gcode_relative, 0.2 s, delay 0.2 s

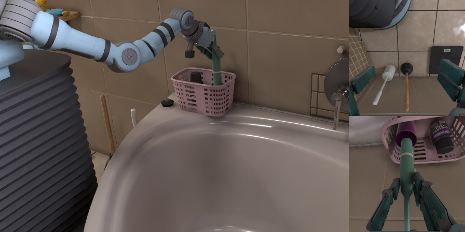R 645 -399 229, 70 -6 -71, 8 100 1, 28. L 356 212 63, 0 0 -100, 0 100 0, 120. Camera -612 -1190 740, 70 56 -45, 58 -81 -10

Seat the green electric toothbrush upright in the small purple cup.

T1 G91 G1 X0.5 Y0.0 Z-31.1 A0.0 B0.0 C0.0 S0.0
